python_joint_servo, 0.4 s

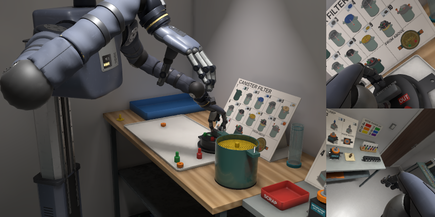R joints 75 68 -43 129 -105 99 -128, 448 -278 1362, 0 0 -100, 100 0 0, 96, tips 15 -12 123, 21 106 124, 4 106 125, -13 107 122, -28 104 102. L joints -24 60 -3 100 17 -53 75, 388 533 944, 0 0 -100, -71 -70 0, 30, tips 15 -25 124, 24 -69 125, 7 -69 125, -10 -40 66, -22 -39 60. Torso joints 923. Base. Camera 667 -1116 1578, -29 91 -31, 95 31 -1
right.servo_j([1.306, 1.181, -0.748, 2.253, -1.840, 1.724, -2.225])
right.gripper.move(0.096)
right.move_thumb(0.015, -0.012, 0.123)
right.move_index(0.021, 0.106, 0.124)
right.move_middle(0.004, 0.106, 0.125)
right.move_ring(-0.013, 0.107, 0.122)
right.move_little(-0.028, 0.104, 0.102)
left.servo_j([-0.419, 1.041, -0.054, 1.747, 0.291, -0.921, 1.311])
left.gripper.move(0.030)
left.move_thumb(0.015, -0.025, 0.124)
left.move_index(0.024, -0.069, 0.125)
left.move_middle(0.007, -0.069, 0.125)
left.move_ring(-0.010, -0.040, 0.066)
left.move_little(-0.022, -0.039, 0.060)
torso.move(0.923)
base.move(0.000, 0.000, 0.000)

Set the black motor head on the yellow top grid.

left.servo_j([-0.376, 0.996, -0.094, 1.695, 0.251, -0.903, 1.302])
left.gripper.move(0.015)
left.move_thumb(0.015, -0.032, 0.124)
left.move_index(0.024, -0.062, 0.125)
left.move_middle(0.007, -0.060, 0.125)
